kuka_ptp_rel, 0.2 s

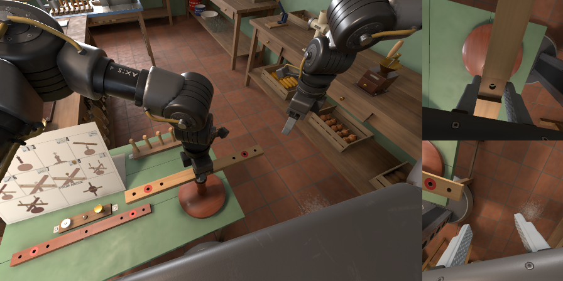R joints 131 54 -125 132 -74 16 125, 399 -357 312, 0 0 -100, 61 -79 0, 65. L joints 104 -11 -107 107 -67 7 -57, 374 -58 209, 0 0 -100, -100 -10 0, 36. Torso joints 816. Base. Camera 121 -21 703, 58 -17 -80, -28 -96 0

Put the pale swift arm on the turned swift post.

R: PTP_REL {A1 0.02, A2 0.05, A3 -0.01, A4 0.04, A5 -0.01, A6 -0.01, A7 -0.01}
L: PTP_REL {A1 -0.38, A2 -0.11, A3 -0.28, A4 -0.01, A5 0.10, A6 -0.42, A7 0.04}
L: GRIP(24.8)
